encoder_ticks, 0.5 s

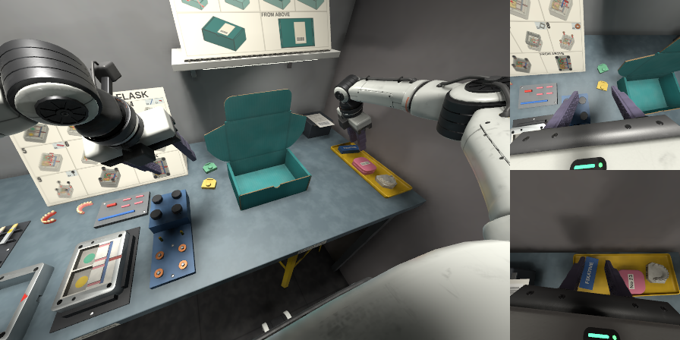R joints 100 52 -119 52 76 -84 104, 521 -640 850, -11 -52 -85, -98 20 0, 48. L joints 100 30 -85 109 75 -80 82, 516 34 975, 48 -21 -85, -5 -98 21, 80. Torso joints 280. Base. Head -22 44. Camera 146 -31 1253, 67 -27 -69, -38 -93 0
3182,2635,698,2645,2916,1095,3234,48,3188,2386,1084,3292,2902,1142,2978,80,280,0,0,2048,1794,2548

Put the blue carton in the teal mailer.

3129,2602,710,2583,2924,1131,3222,48,3188,2386,1084,3292,2902,1142,2977,80,280,0,0,2048,1795,2547
